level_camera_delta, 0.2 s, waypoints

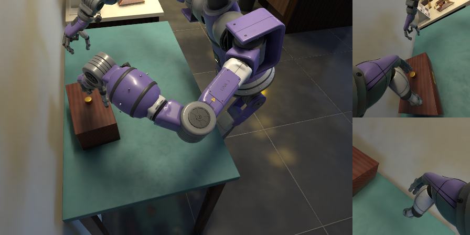R -400 667 921, 0 100 0, -93 0 -37, 51, tips 15 13 124, 24 80 125, 6 80 125, -10 40 66. L -246 626 598, -1 100 0, 69 1 -72, 83, tips 15 2 125, 24 -96 125, 6 -96 126, -10 -40 66. Base. Camera 820, 3 77 63, 100 -4 0

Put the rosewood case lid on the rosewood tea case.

R500500500500500500499t500500500i500499500m500500500r500500499 L525488483499500499502t500501500i500499500m500499500r500500500 B500500500
